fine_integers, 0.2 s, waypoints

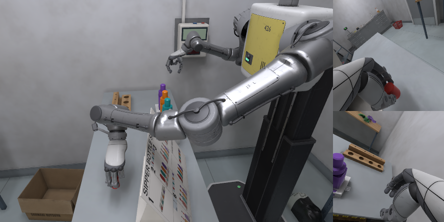R 335 -562 209, 0 0 -100, 94 -35 0, 37, tips 14 24 134, 26 77 135, 6 78 135, -11 44 71. L 693 185 87, 0 1 -100, -9 -100 -1, 22, tips 15 -31 134, 26 -70 135, 7 -68 135, -11 -47 60. Base. Camera 594 745 696, -13 -85 -51, -99 15 1
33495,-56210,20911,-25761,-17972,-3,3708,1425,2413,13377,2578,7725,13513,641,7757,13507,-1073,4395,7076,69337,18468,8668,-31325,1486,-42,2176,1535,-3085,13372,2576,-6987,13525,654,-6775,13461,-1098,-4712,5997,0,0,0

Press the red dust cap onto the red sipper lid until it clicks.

33480,-56201,20924,-25764,-17974,-3,3713,1442,2415,13379,2576,7703,13502,640,7754,13505,-1072,4383,7049,69331,18309,11872,-31235,2714,-26,677,1554,-5084,12750,2373,-5829,13153,634,-5898,13076,-1097,-4718,5997,3,-1,2
